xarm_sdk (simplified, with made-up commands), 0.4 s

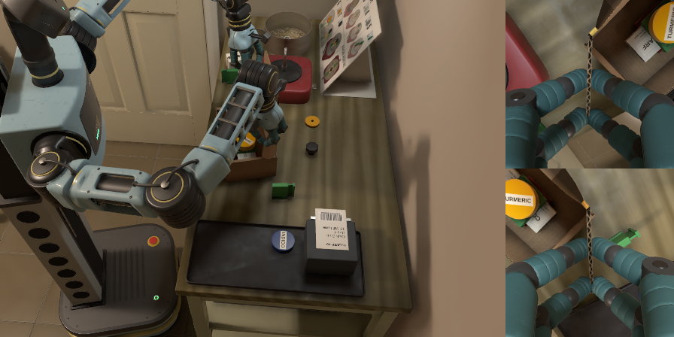R 539 -109 202, 15 15 -98, 73 -69 1, 0, tips 18 -6 130, 19 7 131, -19 8 131, -19 -5 131. L 540 156 200, 15 -15 -98, -72 -69 -1, 0, tips 19 5 130, 19 -7 131, -19 -8 131, -19 5 130. Base. Camera 361 -872 1040, 11 62 -78, 98 -18 0
right.set_servo_cartesian([539.4, -109.0, 201.7, 179.5, -12.2, 46.6])
right.set_gripper_position(0)
right.move_thumb(18.4, -5.8, 129.8)
right.move_index(18.6, 6.5, 130.9)
right.move_middle(-18.6, 7.7, 130.9)
right.move_ring(-18.6, -4.6, 130.6)
left.set_servo_cartesian([539.7, 156.3, 199.6, -179.6, -12.3, -46.4])
left.set_gripper_position(0)
left.move_thumb(18.5, 5.5, 130.4)
left.move_index(18.6, -6.9, 130.5)
left.move_middle(-18.6, -7.8, 130.6)
left.move_ring(-18.6, 4.8, 129.8)
base.move(0.0, 0.0, 0.0)

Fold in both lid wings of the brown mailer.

right.set_servo_cartesian([528.9, -94.6, 201.2, 179.7, -13.2, 25.8])
right.move_thumb(18.5, 17.2, 115.5)
right.move_index(18.6, -27.9, 105.3)
right.move_middle(-18.6, -26.0, 106.3)
right.move_ring(-18.6, 29.1, 105.1)
left.set_servo_cartesian([528.6, 141.9, 199.0, -179.7, -12.8, -25.7])
left.set_gripper_position(1)
left.move_thumb(18.6, -18.6, 115.0)
left.move_index(18.6, 25.5, 106.9)
left.move_middle(-18.6, 26.4, 106.1)
left.move_ring(-18.6, -25.3, 107.5)
base.move(-0.1, 0.1, 0.0)
